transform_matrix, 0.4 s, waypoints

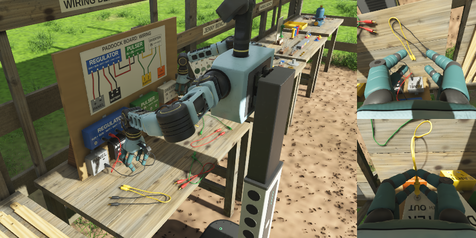R 536 -305 207, 2 0 -100, 1 100 0, 0, tips 18 -8 130, 19 7 129, -19 13 130, -19 -10 130. L 296 401 236, 7 -1 -100, 17 99 0, 35, tips 19 26 131, 19 -26 131, -19 -26 131, -19 26 131. Base. Camera -411 1101 992, 50 -71 -49, -82 -57 -2
right matrix: -1.000 0.005 0.016 0.536 0.005 1.000 -0.003 -0.305 -0.016 -0.003 -1.000 0.207; gripper: 0.000; thumb: 0.018 -0.008 0.130; index: 0.019 0.007 0.129; middle: -0.019 0.013 0.130; ring: -0.019 -0.010 0.130
left matrix: -0.983 0.169 0.066 0.296 0.169 0.986 -0.007 0.401 -0.066 0.004 -0.998 0.236; gripper: 0.035; thumb: 0.019 0.026 0.131; index: 0.019 -0.026 0.131; middle: -0.019 -0.026 0.131; ring: -0.019 0.026 0.131
base: 0.000 0.000 0.000

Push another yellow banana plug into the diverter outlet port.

right matrix: -1.000 0.005 0.023 0.542 0.005 1.000 -0.002 -0.305 -0.023 -0.002 -1.000 0.207; thumb: 0.018 0.009 0.121; index: 0.019 -0.015 0.116; middle: -0.019 -0.014 0.116; ring: -0.019 0.015 0.115
left matrix: -0.983 0.169 0.066 0.296 0.169 0.986 -0.007 0.402 -0.066 0.004 -0.998 0.236; gripper: 0.036; thumb: 0.019 0.025 0.131
